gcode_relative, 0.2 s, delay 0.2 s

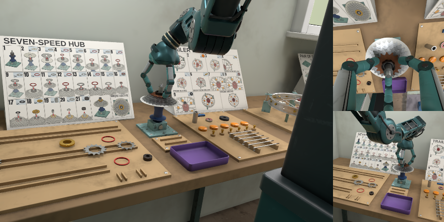R 563 -165 135, 1 0 -100, -59 -81 0, 52, tips 0 -33 151, 30 17 152, -30 17 151. Base. Camera -198 317 367, 79 -53 -32, -52 -84 11

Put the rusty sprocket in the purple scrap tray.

G91 G1 X0.0 Y0.0 Z5.2 A0.0 B0.0 C0.0 S36.2
M100 (thumb) 0.0 1.0 0.1
M100 (index) 0.0 -1.0 0.0
M100 (middle) 1.1 -1.1 0.0
